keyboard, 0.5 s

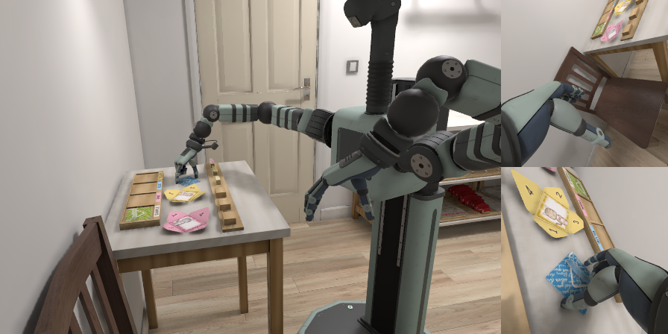R -261 465 1299, 1 100 -2, -76 0 -65, 49, tips 13 -3 104, 13 81 105, 5 36 62, -8 34 55. L 146 273 564, 1 100 0, 98 0 -22, 81, tips 13 10 103, 18 -89 104, 3 -89 105, -11 -90 102. Base. Camera 476, -1 31 95, 100 3 0

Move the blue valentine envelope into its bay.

R> f3 x8 thumb 0 4 -6 index 0 -5 -6
